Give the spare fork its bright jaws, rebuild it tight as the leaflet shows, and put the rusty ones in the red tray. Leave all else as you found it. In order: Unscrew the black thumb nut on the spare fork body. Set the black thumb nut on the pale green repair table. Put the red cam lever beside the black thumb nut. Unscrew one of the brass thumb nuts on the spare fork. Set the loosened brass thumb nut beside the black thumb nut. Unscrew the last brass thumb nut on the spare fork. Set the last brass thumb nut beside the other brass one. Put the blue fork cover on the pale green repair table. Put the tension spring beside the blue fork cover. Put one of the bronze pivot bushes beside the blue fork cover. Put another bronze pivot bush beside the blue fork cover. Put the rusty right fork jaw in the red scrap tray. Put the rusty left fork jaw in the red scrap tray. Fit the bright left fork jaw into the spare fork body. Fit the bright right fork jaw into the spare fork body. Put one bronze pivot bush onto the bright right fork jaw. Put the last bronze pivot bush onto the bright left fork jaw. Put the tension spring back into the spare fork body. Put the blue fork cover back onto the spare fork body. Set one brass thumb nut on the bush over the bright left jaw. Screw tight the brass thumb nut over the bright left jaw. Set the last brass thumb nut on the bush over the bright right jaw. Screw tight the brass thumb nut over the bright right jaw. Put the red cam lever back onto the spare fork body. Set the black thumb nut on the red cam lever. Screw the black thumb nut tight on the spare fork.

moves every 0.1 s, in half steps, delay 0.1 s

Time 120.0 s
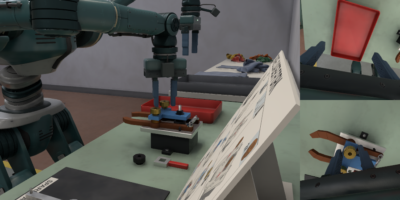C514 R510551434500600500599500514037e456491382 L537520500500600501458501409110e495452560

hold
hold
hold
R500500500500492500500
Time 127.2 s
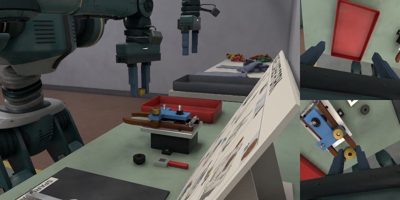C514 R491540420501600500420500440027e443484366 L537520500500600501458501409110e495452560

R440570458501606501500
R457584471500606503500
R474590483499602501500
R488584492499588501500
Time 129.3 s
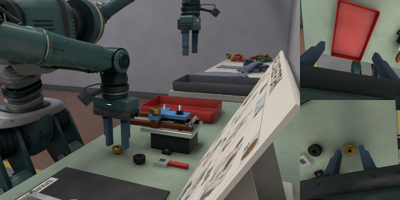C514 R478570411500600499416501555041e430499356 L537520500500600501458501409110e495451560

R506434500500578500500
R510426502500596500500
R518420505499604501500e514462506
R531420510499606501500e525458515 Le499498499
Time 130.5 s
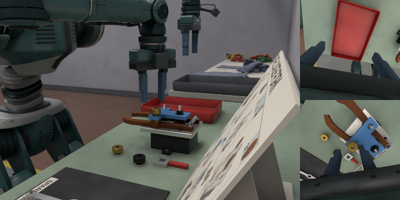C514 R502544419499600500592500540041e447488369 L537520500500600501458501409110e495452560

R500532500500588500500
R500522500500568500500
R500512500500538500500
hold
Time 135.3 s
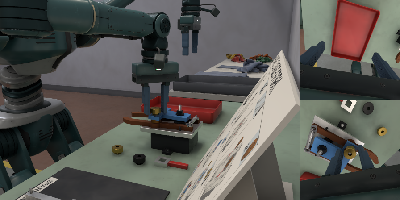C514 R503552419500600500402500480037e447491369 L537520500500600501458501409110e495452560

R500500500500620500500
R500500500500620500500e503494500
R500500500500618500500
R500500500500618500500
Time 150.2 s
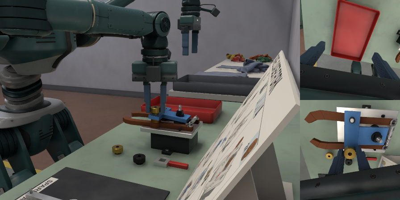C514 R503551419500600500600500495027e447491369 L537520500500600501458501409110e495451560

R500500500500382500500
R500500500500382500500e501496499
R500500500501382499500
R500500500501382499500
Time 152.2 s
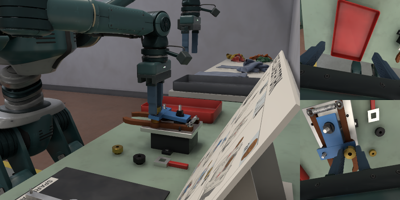C514 R503551419500600500469500405027e447491370 L537520500500600501458501409110e495452560

R500500500501408499500
R500500500500454500500
hold
hold
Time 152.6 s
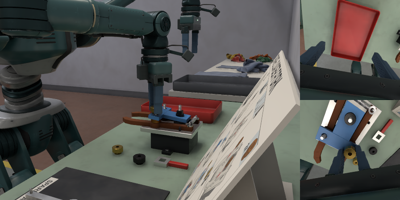C514 R503551419500600500532500405027e447491370 L537520500500600501458501409110e495452560

R500500500500550500510
R500500500500600500500
R500500500500618500500e501496499
R500500500500618500500
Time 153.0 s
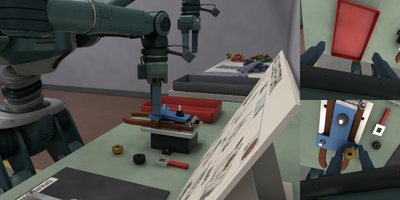C514 R503551419500600500497500400037e447491370 L537520500500600501458501409110e495452560

R500500500500618500500
R500500500500618500500
R500500500499618501500
R500500500499618501500
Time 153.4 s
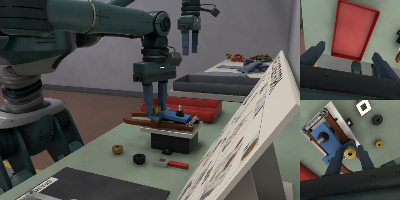C514 R503551419500600500420500440037e447491369 L537520500500600501458501409110e495452560

R500500500500618500500
R500500500500618500500e500496497
R500500500500618500500
R500500500500618500500
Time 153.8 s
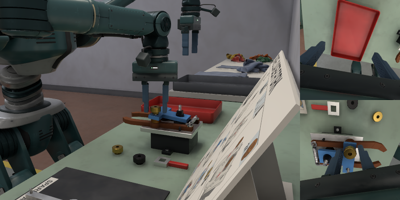C514 R503551419500600500403500524037e447491370 L537520500500600501458501409110e495452560

R500500500499618501500
R500500500499618501500
R500500500497618500500
R500500500499618499500
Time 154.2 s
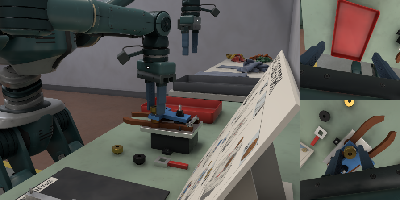C514 R503551419499600500458500591037e447491370 L537520500500600501458501409110e495452560

R500500500500618500500e501496499
R500500500500618500500
R500500500499618501500
R500500500499618501500
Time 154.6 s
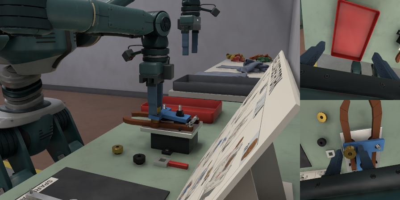C514 R503551419500600500544500590037e447490369 L537520500500600501458501409110e495451560

R500500500500618500500
R500500500500610500500
R500500500500568500500
R500500500500524500500
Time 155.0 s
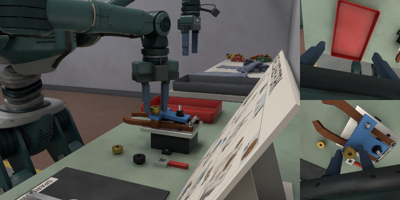C514 R503551419500600500597500524037e447491369 L537520500500600501458501409110e495451560

hold
hold
R500500500499500501483
hold
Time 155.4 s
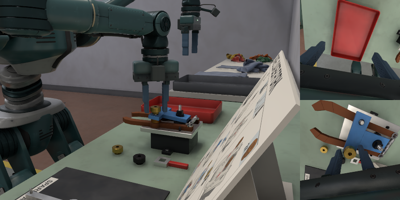C514 R503551419500600500599500514037e447491369 L537520500500600501458501409110e495451560

hold
hold
R500500500501490499500
R500500500501450499500
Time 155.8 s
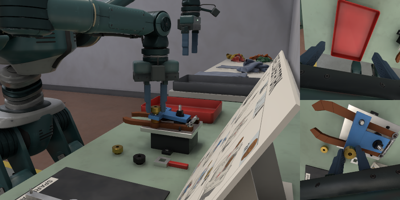C514 R503551419500600500599500514027e448491370 L537520500500600501458501409110e495451560

R500500500500406500490
R500500500500386500500e500496500
R500500500501382499500
R500500500501382499500
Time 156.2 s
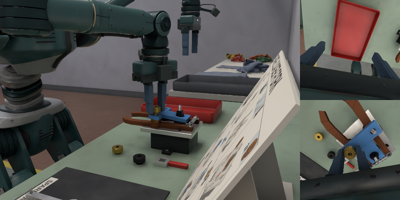C514 R503551419500600500575500566027e447490370 L537520500500600501458501409110e495451560

R500500500503382500500
R500500500503382500500
R500500500501382499500
R500502500501382499500
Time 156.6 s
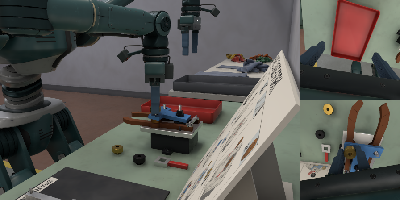C514 R503551419500600500495500600027e447491370 L537520500500600501458501409110e495451560

R500502500503382500500
R500502500503382500500
R500502500501382501500
R500502500501382501500e501496499
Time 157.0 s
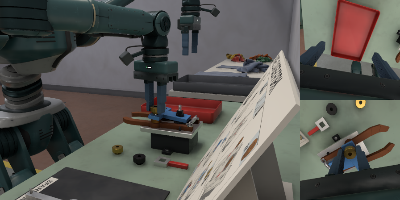C514 R503551419500600500420500559027e447491370 L537520500500600501458501409110e495451560

R500502500501382501500
R500502500501382501500
R500502500501382501500
R500502500501382501500
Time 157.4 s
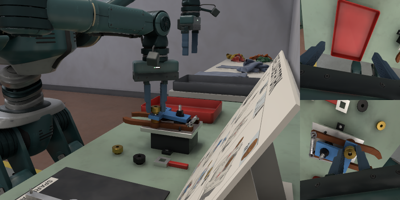C514 R503551419500600499403500475027e447490370 L537520500500600501458501409110e495452560

R500502500501380501500
R500502500501380501500
R500502500501382501500
R500498500501382501500
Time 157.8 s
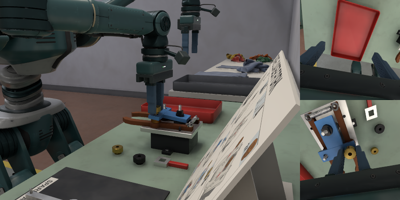C514 R503551419500600500459500409027e447491370 L537520500500600501458501409110e495451560

R500496500500390500500e501494499
R500496500500432500500
R500496500500476500500
hold
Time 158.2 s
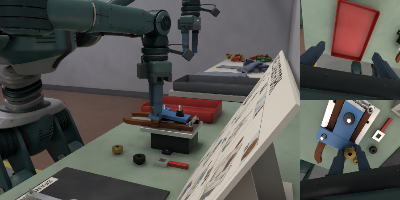C514 R503550419500600500531500405027e447490370 L537520500500600501458501409110e495451560

hold
R500484500500506500500
R497470497500510500500
R478462482500514500500
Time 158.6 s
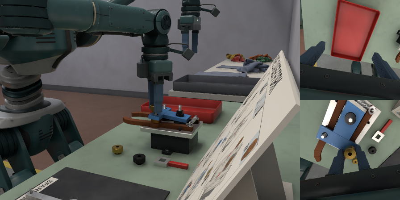C514 R503549419499600500531500405027e447490370 L537520500500600501458501409110e495451560

R456462461500518500500
R433474442500520500500
R418492429500520500500
R414516424501520501500
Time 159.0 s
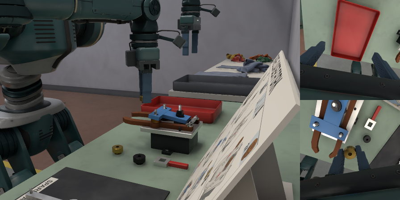C514 R494542411500600500519500402027e439486361 L537520500500600501458501409110e495451560

R418542429501518501500e406514448
R437574446499518501500
R459596464499520501500
R477598481501516501500
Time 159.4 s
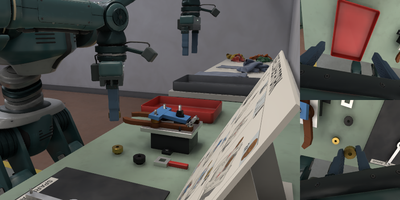C514 R478550396500600500504500400027e420490350 L537520500500600501458501409110e495452560

R489586491500512500500
R496568498
R500552500500502500500
R500536500
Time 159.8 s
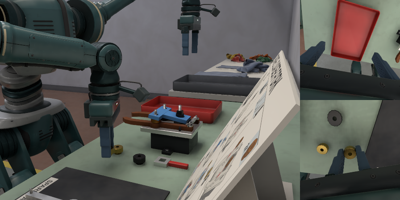C514 R475569394500600500495500400027e417498349 L537520500500600501458501409110e495452560

R500522500
R500510500
hold
hold
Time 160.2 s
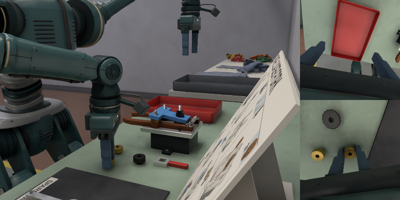C514 R474575394500600500495500400027e417501349 L537520500500600501458501409110e495452560

R500502500500500500514 L500500500500500500460
L500500500500500500460
L500500500500500500460
L500500500500500500460
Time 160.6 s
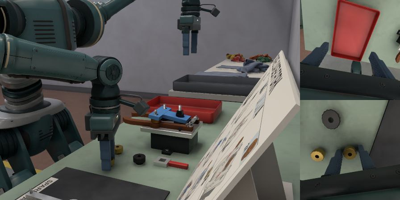C514 R474575394500600500495500400041e417501349 L537520500500600501458501409090e495452560

L500500500500500500465
hold
hold
hold
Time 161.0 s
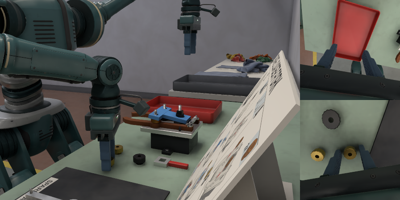C514 R474575394500600500495500400041e417501349 L537520500500600501458501409054e495452560

R500496500
R500476500
R500452500500502500500
R501430499500508500500
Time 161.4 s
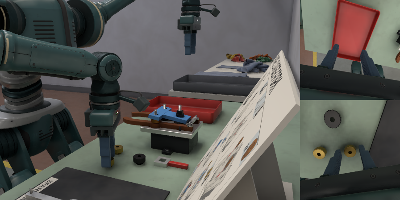C514 R475571394500600500495500400041e417500349 L537520500500600501458501409051e495452560

R502416496500516500500e492460494
R502398490500526500500e492450494
R502386482499532501500
R505390461499532501500
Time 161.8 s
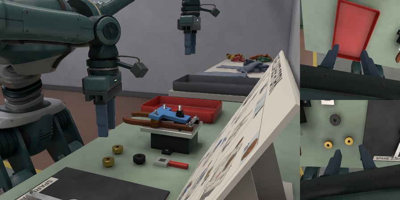C514 R475551392500600500480500402041e415492348 L537521500500600501458501409051e495451560

R507406437500532500500
R508448417500534500500
R509490413500532500500
R509520432500528500500
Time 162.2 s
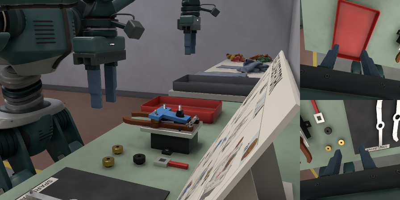C514 R476535378500600500456500410041e409485346 L537520500500600501458501409051e495452560

R505530458500522500500
R502522482499512501500
R500508494
hold
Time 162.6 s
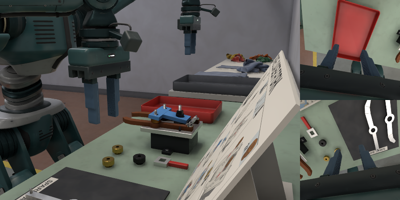C514 R477540370499600500445500417041e407487346 L537520500500600501458501409051e495452560

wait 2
L501500501
L505498506497502497500
L507496510493504495500
L509496513492504494500e488502522
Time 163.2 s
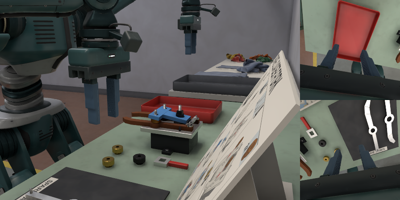C514 R477540370499600500445499417041e407487346 L538520501501600500457500409051e494452560

L512496516492506494500e486500523
L513494520489508491500e483506532
L516494523486510488500e479512539
L516496523485510487500e476516541
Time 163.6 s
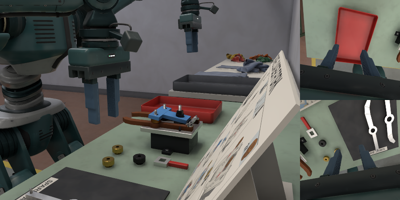C514 R477540370500600500445500417041e407487346 L540519505507599491453496412051e491453566

L516496523482512486500e475520544
L517494522481516485500e474524546
L516494521480518481500e470532550
L514496515478518476500e468542551
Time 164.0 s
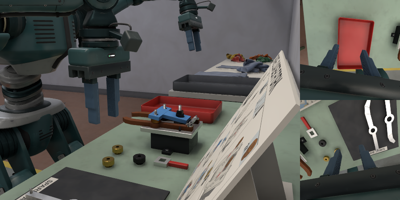C514 R477540370500600500445499417041e407487346 L544518509516596477443490419051e486457576

L511496509477520475500e470550550
L510496502476524473500e470556547
L509494492474526469500e473568544
L505492479472526466500e474572537
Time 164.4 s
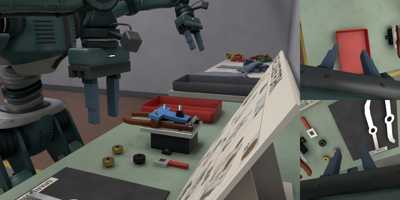C514 R477540370500600500445499417041e407487346 L546517511529585456428489432051e479468587

L501488466470528462500e479582530
L499480455469530458500e485594522
L516470450467522446500e491592511
Re500504500 L539456448466512433500e499594499
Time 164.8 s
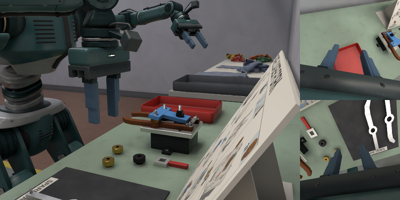C514 R477540370500600500445499417041e407487346 L547514502540562432413501450051e474486593

Re500494500 L542440442465508426500e509596486
L528430433461506430500e518598472
L511444433451500461500e521600461
L496454428440500490500e525598450
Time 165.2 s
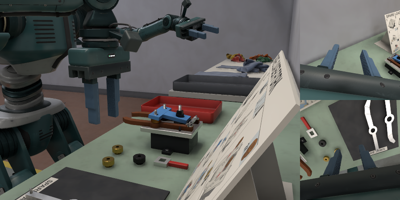C514 R477540370500600500445499417041e407486346 L554501489556515418419530450051e476506591

L482454421438506495500e527590440
L489442432461504463500e531570436
L501432445489494423500
L497432446504484401500
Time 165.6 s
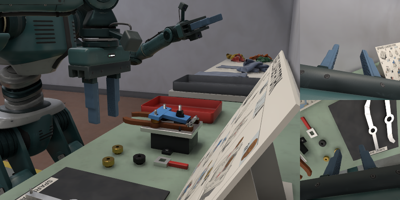C514 R477539370500600500445499417041e407486346 L553489473552475418423529443051e482525578

L476436435507482393500
L452442424509484391500
L430450415508486390500
L409462407505490390500
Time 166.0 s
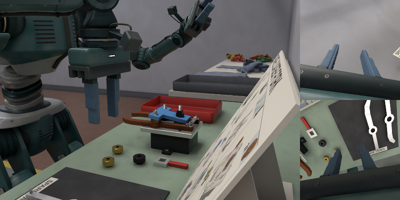C514 R477540370499600500445499417041e407486346 L546476457528447420476577440051e492529564

L392476401503494388500
L380494401503496388500
L372516405502502387500
L371536412499506387500
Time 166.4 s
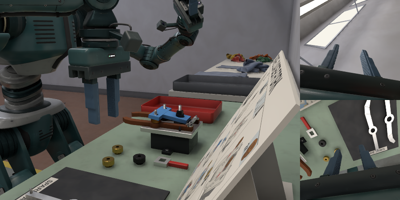C514 R477540370499600500445499417041e407486346 L521472436481445419544569443051e502527547

L375556420498512388500
L384574430499518390500e530448435
L399588443499522392500e527440440
L420600457500526397500
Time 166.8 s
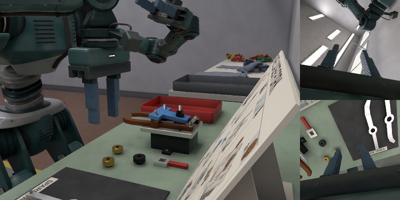C514 R477540370499600500445499417041e407486346 L495485419438480424575514435051e509519532

L442606469501530401500
L463608480504532404500
L483604491507534410500
L506596500509536415500
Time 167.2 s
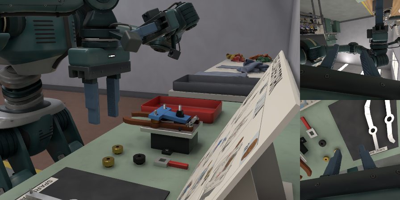C514 R477540370499600500445499417041e407486346 L484508413426534442548466419051e513507519

L524586508512536421500
L538572512514534427500
L547558516516532434500
L554544518518528440500
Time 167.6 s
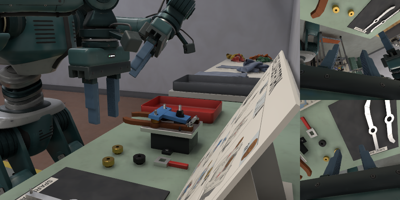C514 R477540370499600500445499417041e407486346 L490526415446577466502460408051e513495509

L559532520518526446500
L559520520518524451500
L554510518517520457500
L549504518516516464500
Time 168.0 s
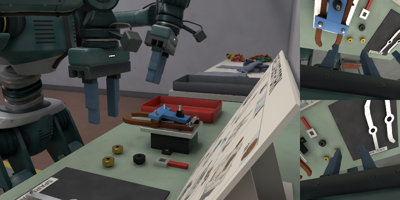C514 R477540370499600500445499417041e407486346 L502532419476596486471479407051e511486503

L542500516515512470500
L535496511514510477500
L527494508511508482500
L520496507506506489500
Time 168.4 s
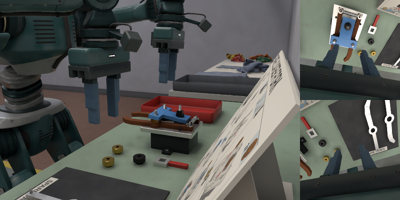C514 R477540370499600500445499417041e407486346 L511532422495600498459496409051e509480499

L511498503502502493500
hold
hold
L499524501
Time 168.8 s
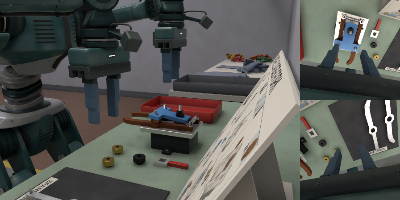C514 R477540370500600500445499417041e407486346 L513531423500600500458500409051e509478498

L498548504
L501562507501502501500
L503566506
L500560503
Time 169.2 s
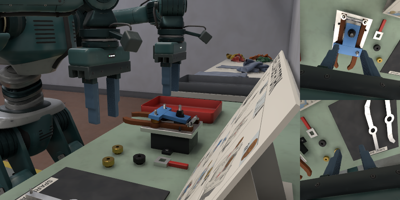C514 R477540370500600500445499417041e407486346 L513542424499600500457500410051e510483499

L499550501
L500542500
L501534499
L500526500
